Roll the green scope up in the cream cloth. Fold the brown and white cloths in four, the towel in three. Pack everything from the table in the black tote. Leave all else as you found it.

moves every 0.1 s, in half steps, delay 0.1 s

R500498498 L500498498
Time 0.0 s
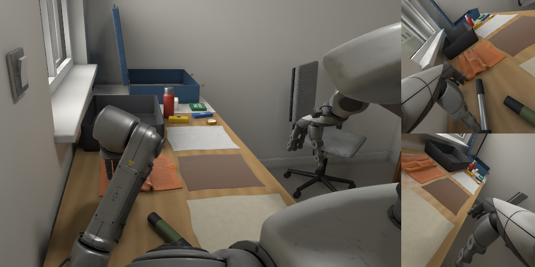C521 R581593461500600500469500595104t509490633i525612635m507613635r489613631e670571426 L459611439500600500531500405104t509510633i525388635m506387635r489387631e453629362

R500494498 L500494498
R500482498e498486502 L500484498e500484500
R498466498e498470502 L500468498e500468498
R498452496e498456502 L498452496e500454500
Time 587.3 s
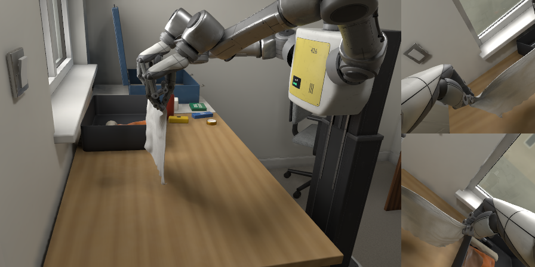C521 R464565530500600501405500470000t518550634i530557637m507552635r489546560e502546620 L479565471500600499597500523000t517456635i521446636m507452634r489454560e576489427

R502508504t503527487 L506508499t504469486
R503520506t503527487 L508518499t504469486
R505528509t503527487 L510528499t504469486
R509532509t503527487 L512532499502500498500t504469486
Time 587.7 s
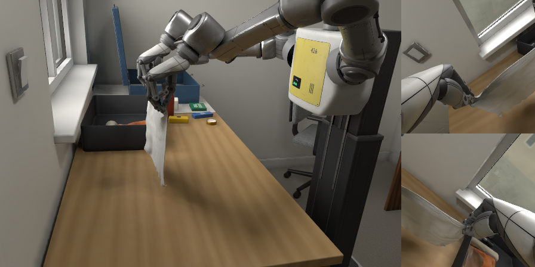C521 R464567530500600501405500470000t518550634i530557637m507552635r489546560e502547621 L480567471500600500597500523000t517456635i521446636m507452634r489454560e576490427

R517532510t503527487 L520532502t504469486
R525530511500502498500t503527487 L526532505500500496500t504469486
R531528513500502496500t503527487 L531528507t504469486
R533526513500500496500t503527487 L533526507500500496500t504469486
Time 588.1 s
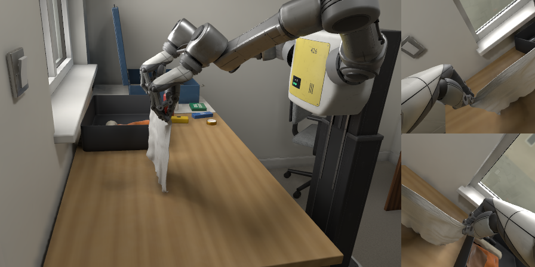C521 R467573531500600500405500470000t518550634i530557637m507552635r489546560e503552623 L484573472501600501597499523000t517456635i521446636m507452634r489454560e576494425

R533524513502500496500t503527487 L535524510501500494500t504469486e502504496
R533522513503500494500t503527487 L535522510t504469486e500504498
R533522513503500494500t503527487 L535524510500500496500t504469486e500506498
R531524511503500494500t503527487 L533526507501498494500t504469486e498510496
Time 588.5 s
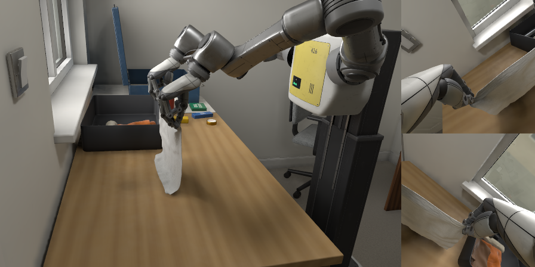C521 R474579533503600501405504470000t518550634i530557637m507552635r489546560e504556625 L490579474504600501597496523000t517456635i521446636m507452634r489454560e577495423

R531526511t503527487 L531526507t504469486e498510496
R531524511500500496500t503527486 L533524507500500496500t504469486
R533524513500500496500t503527487 L535526508501500494500t504469486
R533524513503500494500t503527487 L535526510501500494500t504469486
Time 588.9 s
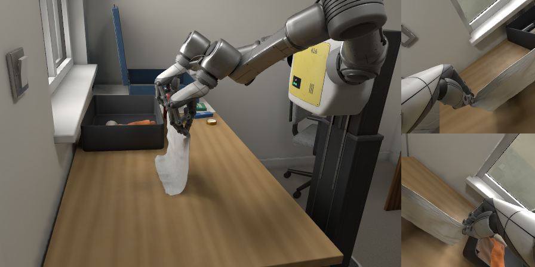C521 R480584535506600502405507470000t518550634i530557637m507552635r489546560e506560627 L497584475507600502597493523000t517456635i521446636m507452634r489454560e578497422

R533524513t503528487 L533526509501500494500t504469486
R533526511502500496500t503527487 L533524507t504469486
R533524511503500494500t503527487 L533524507500500496500t504469486
R533524511t503527487e505508511 L535524508501500494500t504469486
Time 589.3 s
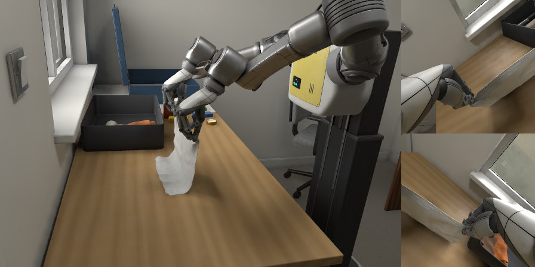C521 R487590537509600503405510470000t518550634i530557637m507552635r489546560e507564628 L503589477510599503597490523000t517456635i521446636m507452634r489454560e579500421

R533524511503500494500t503527487e500492516 L535524508501500494500t504469486
R533524513t503527487e498486518 L535524510501500494500t504469486
R533522513503502494500t503527487e501496514 L533524509501500494500t504469486
R533522511501502494500t503527487e505510509 L533524507501500494500t504469486
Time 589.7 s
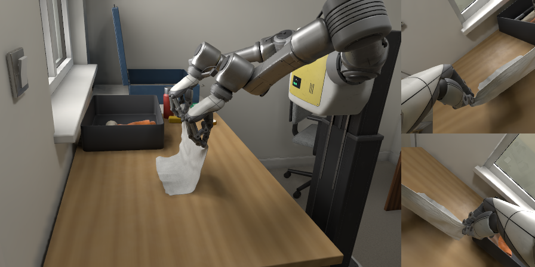C521 R493595538513599504405513470000t518550634i530557637m507552635r489546560e508564631 L510594479513599504596486523000t517456635i521446636m507452634r489454560e579502419

R535524512501500494500t503527487 L535524508501500494500t504469486
R535524512503500494500t503527487 L535524508501500494500t504469486
R533522511503500494500t503527487 L535524510501500494500t504469486
R533522511503500494500t503527487 L533524507501500494500t504469486
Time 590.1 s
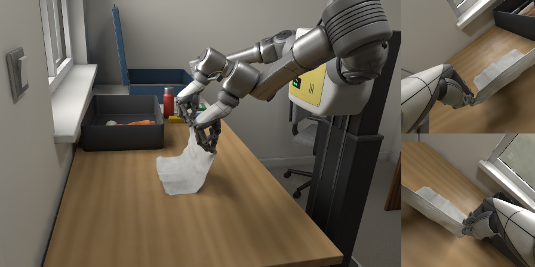C521 R500600540517599505406517471000t518550634i530557637m507552635r489546560e509567632 L517599481517598505596482522000t517456635i521446636m507452634r489454560e579505418

R529520511503500494500t503527487e503504508 L531520507501500494500t504469486
R523516510t503527487e499490510 L525516507501500494500t504469486
R517510508502500496500t503527487e495484510 L520512506t504469486
R513506507t503527487e495486506 L516508504t504469486
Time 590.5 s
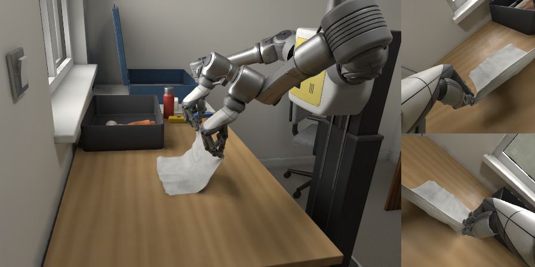C521 R506604542520598506407521471000t518550634i530557637m507552635r489546560e510568634 L523604482521598506595479522000t517456635i521446636m507452634r489454560e579507418

R508502505t503527487e498492504 Lt504469486
Rt503527487e500496504 Lt504469486
Rt503527487 Lt504469486
Rt503527487 L502500500t504469486
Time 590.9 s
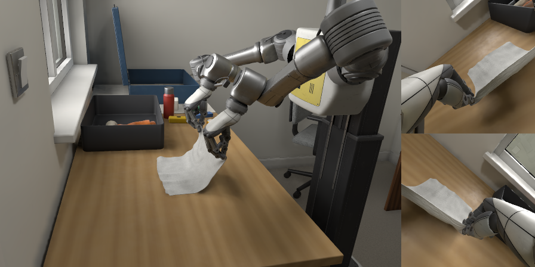C521 R508605542521598507407522471000t518550634i530557637m507552635r489546560e509566634 L524605483521598506595478522000t517456635i521446636m507452634r489454560e579508417

Rt503527487 Lt504469486
R500500504t503527487 L500500500498500498500t504469486
R493502505500502498500t503527487 L492500501t504469486
R485506507500504498500t503527487 L484502502t504469486
R477510506500506496500t503527487 L476506502500502496500t504469486e478494516
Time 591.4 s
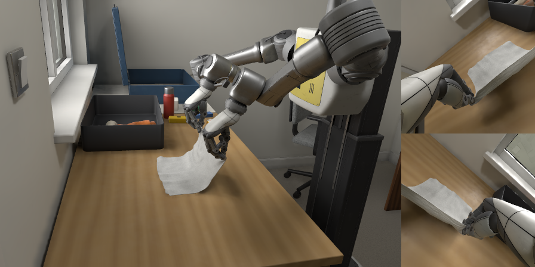C521 R507606542522597507407523472000t518550634i530557637m507552635r489546560e509566634 L524605483522597505595477523000t517456635i521446636m507452634r489454560e578508418

R473512505500506496500t503527487 L472508501t504469486
R472514503501504494500t503527487 L468510499501502494500t504469486
R470514499503502494500t503527487 L468510497499502494500t504469486
R470512497503502494500t503527487m499487493 L466512495501500494500t504469486
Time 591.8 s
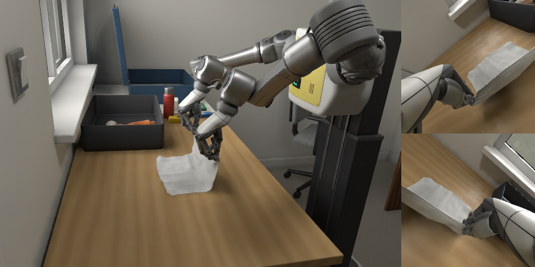C521 R502608543525597506407526475000t518550634i530557637m507552635r489546560e509567635 L518607483525597506594474521000t517456635i521446636m507452634r489454560e574507421

R468510497501502494500t503527487 L467512493501500494500t504469486
R470512495501500494500t503527487 L469512491501500494500t504469486
R470512495503500494500t503527486 L469512493501500494500t504469486
R470514495503500494500t503527487 L469514493501500494500t504469486
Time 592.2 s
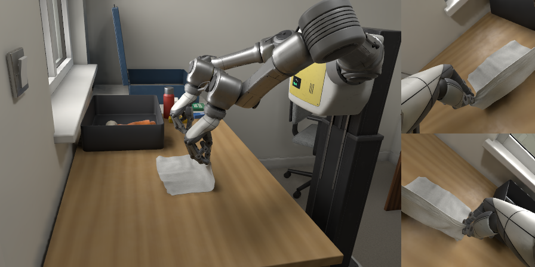C521 R496611541530595507408531476000t518550634i530557637m505549634r489546560e509566633 L511610482530595506593470521000t517456635i521446636m507452634r489454560e570508424

R470514495501500494500t503527487 L469516491501500492500t504469486e472502521
R472516495501500494500t503528487 L471518491501500492500t504469486e472506521
R474518495501500494500t503527487 L473520493501500494500t504469486e472508521
R474520497501500494500t503528487m500490494 L475522493501500494500t504469486
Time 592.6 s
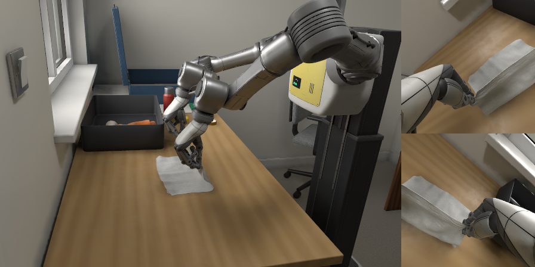C521 R490614540535593509410536476000t518550634i530557637m505549634r489546560e509566631 L505614480535593507591464520000t517456635i521446636m507452634r489454560e565509427

R474520497503500494500t503528487 L475522493501500494500t504469486
R476522496503500494500t503527487 L475524493501500494500t504469486
R476522496501500494500t503528486 L475524493501500494500t504469486
R476522498501500494500t503528487 L477524494501500494500t504469486
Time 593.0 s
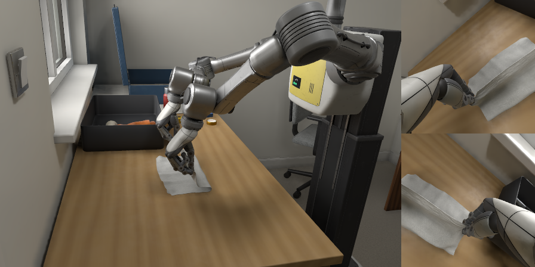C521 R485619539539591510412541477000t518550634i530557637m506550634r489546560e508567627 L500618479539592508589460520000t517456635i521446636m507452634r489454560e560511431

R478522498501502494500t503528487 L477524494501500494500t504469486
R478522498502502496500t503528487 L477524494501500494500t504469486
R478524498502500496500t503528487 L477526494501500494500t504469486
R478524496501500494500t503528487 L479526494501500494500t504469486
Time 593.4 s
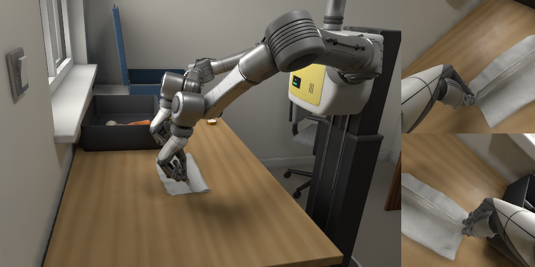C521 R481624538543589511413545478000t518550634i530557637m506550634r489546560e508568624 L495624478544589509587455520000t517456635i521446636m507452634r489454560e555515434

R480524498501500494500t503528487 L480526494501500494500t504469486
R482520498500500496500t503527487 L482524496501500494500t504469486
R486518499502500498500t503527487 L486518497500500496500t504469486
R490512501502500498500t503527487 L490512497500500498500t504469486
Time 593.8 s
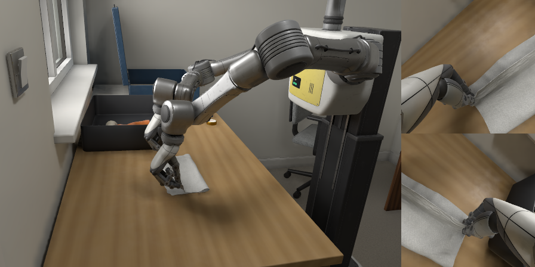C521 R476629537547587512416549478000t518550634i530558637m506550634r489546560e508570620 L490629477548587510585451519000t517456635i521446636m507452634r489454560e551521438

R494508501500500498500t503527487 L494508497500500498500t504469486
Rt503527487 L498504500t504469486
Rt503527487 Lt504469486
Rt503527487 Lt504469486
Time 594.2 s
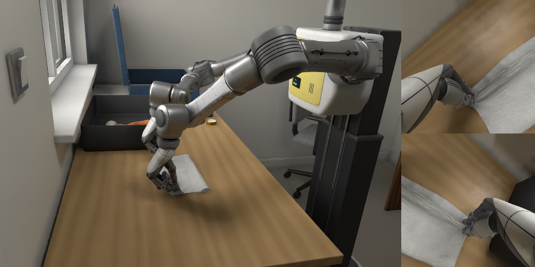C521 R475631536549586512416550478000t519551634i530558637m506550634r489546560e508570618 L489632476549586511584449519000t517456635i521446636m507452634r489454560e550523439

Rt503527487 L502498498t504469486
Rt503527487 Lt504469486
Rt503527487 Lt504469486
Rt503527487 Lt504469486
Rt503527487 Lt504469486
R500498502t503526487 Lt504470486m498510493
R496498500500500502500t501517492i493487495m499495496r500499502 L502496500500500504500t502479491i501512495m499504496r500501503e495498506
R492496499499500506500t500506498i495491497m500499499r500499506e496494496 L502496500499500506500t501490497i503505498m500498499r500501506
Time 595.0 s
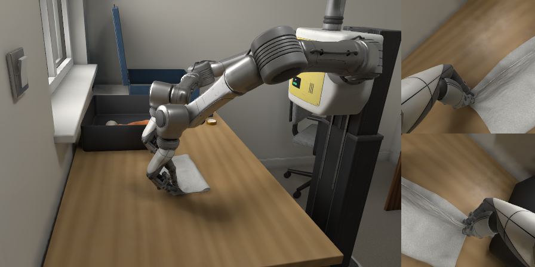C521 R475632536548587512416550478000t519551634i530558637m506550634r489546560e508570618 L489632476549586511584449519000t517456635i521446636m507452634r489454560e550523439

R490496499499502508500t499494500i497499498m501507501r500498510 L500496498499502508500t500502499i503497499m501490501r500504508
R490496499497502510500t499495500i497496498m501505501r500498508 L500498498497500510500t500501500i500499499m500493501r500502507
R494496499497500510500t498490501i496498498m501510502 L498498498497500510500t499505500i500497499m500490502r500501505
R496496500497500512500i496495498 L498496500497500512500m500494501
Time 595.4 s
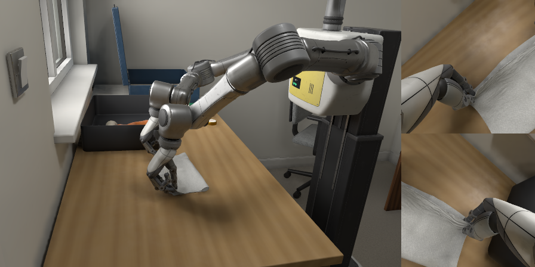C521 R472631535544589511414546478000t519550633i528560637m506553634r489544570e508570618 L488632476545589510587454519000t517456634i526442636m507444635r489457569e551522438

R496496500497500512500t497486502i497498497m501512502 L496496500497500512500t499506500i500495500m500494500
R496496500497500512500t498487502 L494496499499500512500t500502500i500498500m500499500
R494496499497500512500t498489500i499504498m501510501 L494496499499500512500t499504500i500496500m500497500
R492496499497500512500t500498500i501505501m500502500 L492496497497500512500t500502500m500499500
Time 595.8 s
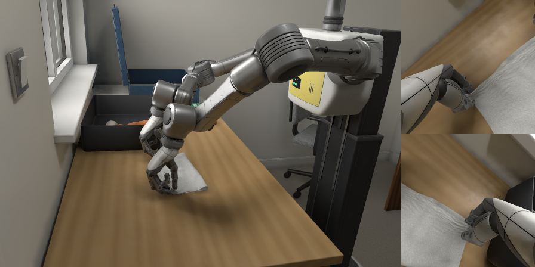C521 R471631535537592509410538477007t516537635i524558634m507563635r489543571e508570620 L487631475538592508590462520007t517461634i526438635m507437635r489457571e552522437

R490496497497500512500t500499500i501508502m500502500 L492496497497500512500t499505500i500494500m500495500
R490494497497500512500i501506502 L490496499499500510500t500502500i500498500m500498500
R488494497497500510500t499496500i501508501m500505500 L488494499499500512500t499504500i500496500m500496500
R486494497497500510500t500499500i501502500m500501500 L486494497497500512500t500502500i500498500m500498500
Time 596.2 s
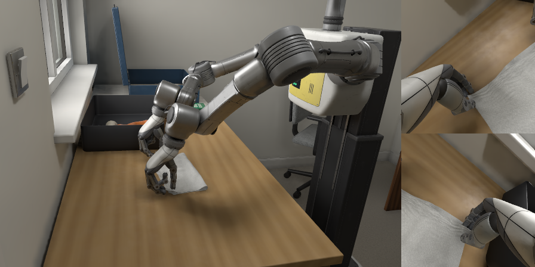C521 R468631534529595507408530476017t516534635i525566635m507567636r489543571e509571621 L484631475530595507593469521016t516465634i526433635m507433635r489457571e554523435

R486494497497500512500t500497500i500503500m500503500 L488494497497500512500t499505500i500495500m500495500
R488492497497500512500t500499500i500501500m499500500 L486492497497500512500t500502500i500499500m500498500
R486488497497500512500t499496500i500504500m500504500 L486488497499500512500t499504500i500496500m500496500e498504502
R486482497497500512500t500499500i500501500m500501500 L484482496499500512500t500502500i500498500m500499500
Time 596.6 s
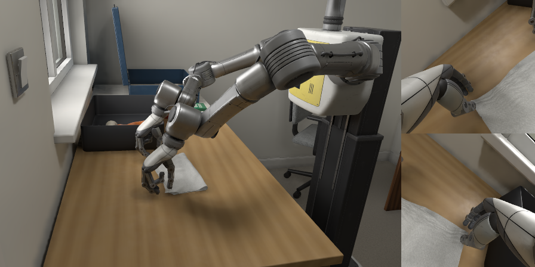C521 R465630533522597505406523476023t515531635i526571636m507570636r489543571e509571622 L481630474522597505595477521024t515469634i526429635m507429635r489457571e555525433

R486476497497500512500t499497500i500503500m500504500 L486478497497500512500t499504500i500496500m500496500
R490472497497500510500t500499500i500501500m500501500 L490474497497500510500t500502500i500499500m500499500
R496470500497500508500t499496500i500503500m500503500 L494470499499500508500t500503500i500497500m500497500
R500468502499500506500t500499500i500501500m500500499e494482503 L498468500499500506500i500498500
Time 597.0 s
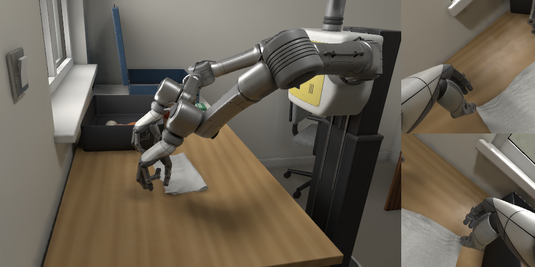C521 R461626532514599503404515475029t515528635i526573636m507574636r489543571e509571622 L477626473515599503596485521030t515473634i526426635m507426635r489457571e556524432

R504468502499500506500t500497500i500503500m500503500 L504468502499500506500t500502500i500498500m500498500
R506468503t500499500i500501500m500501500 L506468503t500502500i500499500m500498500
R508468503500500502500t500498500i500502500m500503500 L506468501498500504500i500499500
R510468503500500502500m500501500 L506468503498500504500t500502500i500498500m500498500
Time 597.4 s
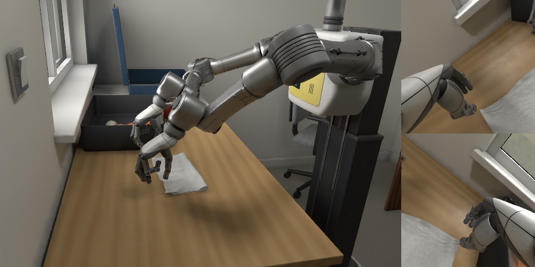C521 R461619532510599503404511475034t514526635i526576636m507576635r489543571e508568624 L477620473511599503597489522035t514475634i526424635m507424635r489457571e559521430

R512470505500500502500t500498500i500502500m500502500 L508468503
R514472505498500502500i500501500m500501500 L510470505500500502500
R514474505t500498500i500501500m500501500 L510474503t500501500
R514480505 L510478503
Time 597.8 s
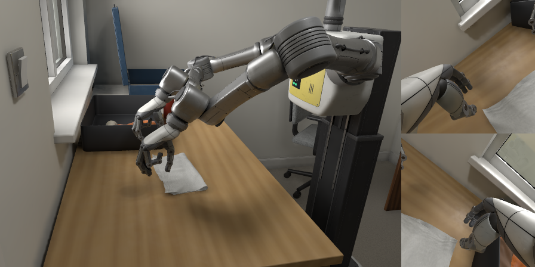C521 R463613533509600502404509475038t514524635i526578636m507578635r489543571e507565625 L478614473509600502597491522038t514476634i526422635m507422635r489457571e561517429

R512484503 L508482503
R508490503 L506488503
R504494502 L504494502
hold
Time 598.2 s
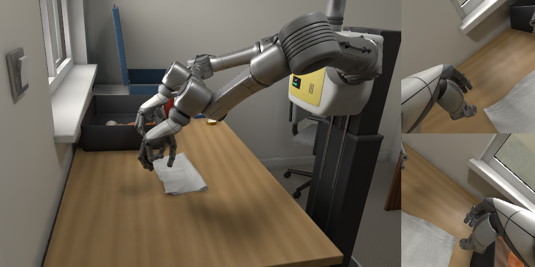C521 R465610533509600502404509475039t514523634i526578636m507578635r489543571e507564626 L479610473508600502597492522039t514477634i526422635m507422635r489457571e562515428

hold
R506498501500492502500t500501500 L506496501500504500500i500499500e500496500
R508498497500484502500t500499500i500501500m500501500 L510494497500508500500t500501500m500499500e504490498
R511498495500478502500 L515490495500512502500
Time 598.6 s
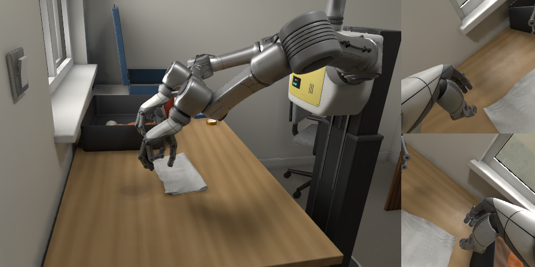C521 R466610533508600502404508472039t514523634i526578636m507578635r489543571e507564627 L480610473509600502598491520039t514477634i526421635m507422636r489457571e562515428

R513498495500474502500 L519490496500516502500t500502500i500499500m500498500
R515496493500470502500t500499500i500501500m500502500 L520490496500518502500
R517498492500468502500m500501500 L522490496500518500500i500498500
R517498490500468502500t500498500i500502500m500502500 L525490494500516500500t500501500
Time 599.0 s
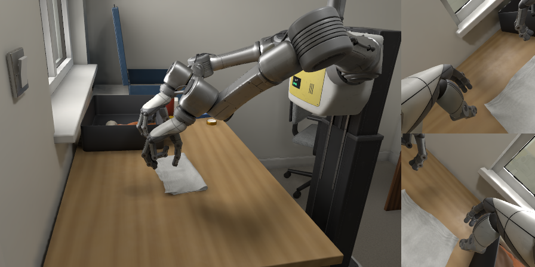C521 R468610532506600504412507454042t514522634i526580636m507580635r489543571e507563629 L483609472507600500599493509042t514479634i526420635m507420636r489457571e566513425

R515498491498468502500t500499500i500501500m500501500e497488506 L526490497500516500500t500501500m500499500
R515496489498468502500t500497500i500502500m500502500 L528492497500518502500t500501500
R517498490498468502500t500499500i500501500m500501500 L528490497500518502500t500502500i500499500m500498500
R519498490498468500500t500497500i500503500m500502500 L530492497500518500500
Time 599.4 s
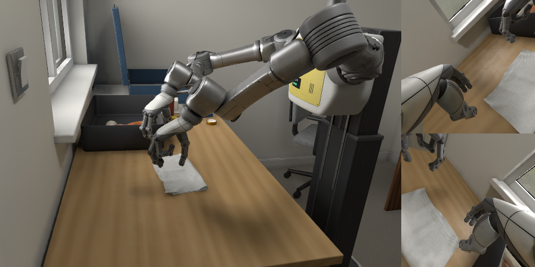C521 R471610529504600504425506435046t514520634i526582636m507582635r489543571e507561631 L488607471507600499600493496044t514480634i526419635m507419636r489457571e571511422

R519498490498468500500t500499500i500501500m500501500 L530492499502518500500i500499500
R517498490498468502500t500497500i500503500m500503500 L532492499502518500500t500501500i500499500m500499500
R517498488498468502500t500499500i500501500m500501500 L532494497500518502500t500501500i500498500
R519496488498468500500t500497500i500503500m500503500 L532492499500518502500t500502500m500499500
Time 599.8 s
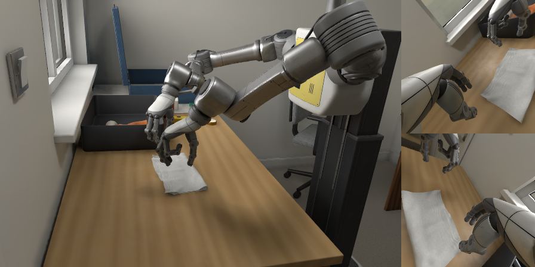C521 R474610527502600504442505419050t513518634i526584636m507584635r489543571e507560633 L494605470506600499598494483048t513481634i526418635m507417636r489457571e577510418

R520498486498468500500t500499500i500501500m500501500 L532494499502516502500m500499500
R520500486496468500500t500497500i500503500m500503500 L534494499502516500500t500502500i500498500m500498500
R522502484496468500500t500499500i500501500m500501500 L536494500502516500500
R524502482498468500500t500497500i500503500m500503500 L536494502500516500500t500503500i500497500m500497500e519488494
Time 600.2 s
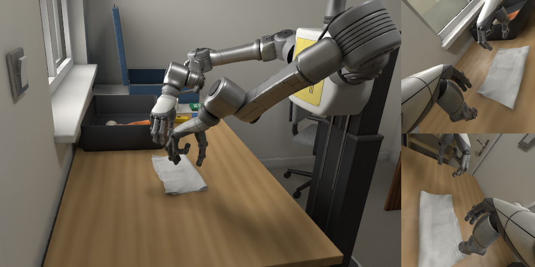C521 R478610524501600503462503408055t513515634i526587636m507587635r489543571e506558632 L501605469504600499596496472051t513483634i526415635m507415636r489457571e583509415

R528506479498468500500t500499500i500501500m500501500 L534494503500516502500t500501500i500499500m500499500e517488496
R528508479496468500500t500497500i500503500m500502500 L534494503500514502500t500503500i500497500m500497500
R528512479496468500500t500498500i500501500 L534496503502514500500t500501500i499499500m500499500
R526514479498470500500t500497500i500503500m500503500 L534496503502514500500t500503500i499497500m500497500
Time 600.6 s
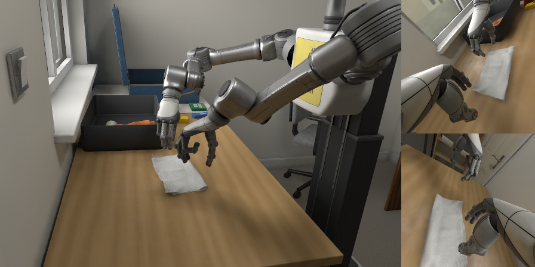C521 R483612519500600501484501401060t512513634i526589636m507589635r489543571e505557630 L508604470503600499592497462057t513485634i526413635m507413636r489457571e588507413

R526516479498468500500t500499500i500501500m500501500 L534496503502514502500t500501500i500499500m500499500
R524518480496468500500t500497500i500502500m500503500 L534494503500512502500t500503500i500498500m500497500
R522522482496468500500e497500474 L536496504500512500500t500501500m500499500
R517526488498468500500t500497500i500503500m500503500 L536496506500512500500t500503500i500497500m500498500
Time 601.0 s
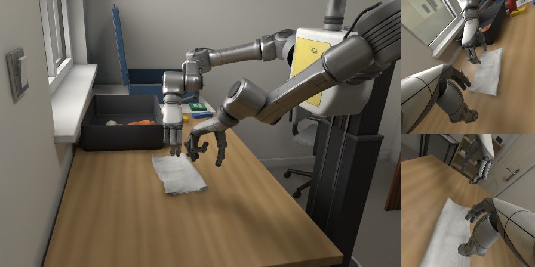C521 R489617514500600499510499401065t512510634i526591636m507592635r489543571e504557624 L515603470501600499588498452061t512488634i525410635m507410636r489457571e595505411

R513530491498468500500 L534496505502512500500t500501500i500499500
R508540497498472500500 L534496505502512502500t500503500i500498500m499498500
R504548500500476500500 L534498505500512502500t500501500
R502546504500482500500 L532498505500510500500t500502500i500498500m500498500
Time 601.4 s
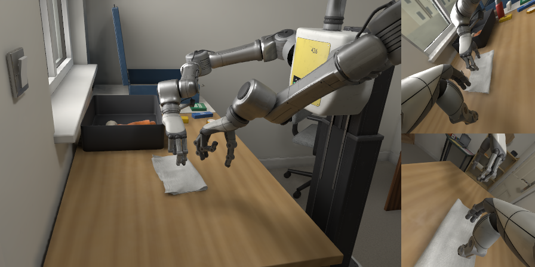C521 R490624512500600498528498404069t512509634i526593636m507593635r489543571e505559620 L521603471500600500584500445065t512490634i525408635m507408636r489457571e599505410

R502540502 L525496507500508500500
R502532502 L520498504500506500500i500499500
R502522502500500502500 L516498504t500501500m500499500
R500510502
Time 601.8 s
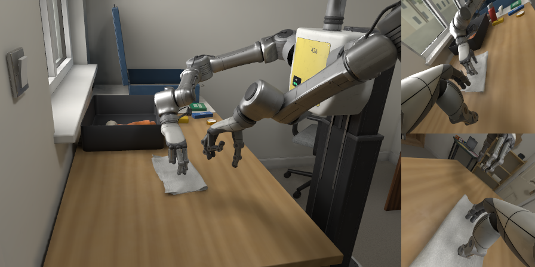C521 R490632512501600498534498406069t512509634i526593636m507593635r489543571e506564617 L526603471500600500581500441068t512491634i525407635m507407636r489457571e603504409

hold
hold
R502498504
hold
hold
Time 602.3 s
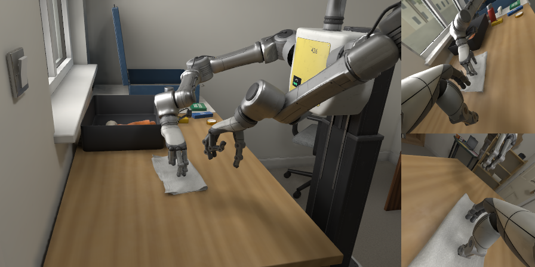C521 R490633512500600498534498406069t512509634i526593636m507593635r489543571e506565617 L526602471500600500581500441069t512492634i525407635m507406636r489457571e604504409

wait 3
R502500502
R502502502
R502504502
R502504502
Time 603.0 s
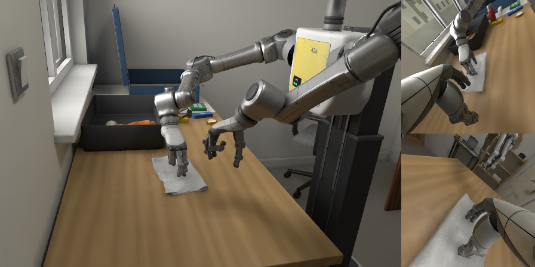C521 R490633512500600498534498406069t512509634i526593636m507593635r489543571e506565617 L526602471500600500581500441069t512492634i525407635m507406636r489457571e604504409

R502506502
R502506502
R502506504
R502506504m499500500
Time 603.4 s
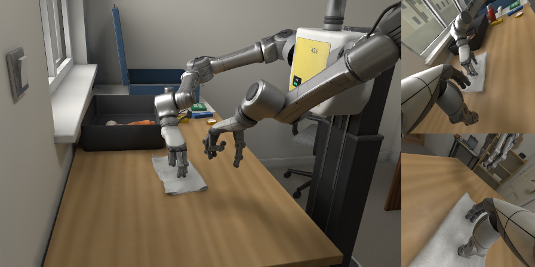C521 R490634512500600498534499406069t512508634i526593636m507593635r489543571e506565617 L526602471500600500581500441069t512492634i525407635m507406636r489457571e604504409

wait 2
Rt500500499
hold
R502506502t500502500i500498500m500498500
Rt500510500i499496500m500495500r500500499
R504504500t501520499i499491500m500490499r500500497
Rt502531496i499486499m500486498
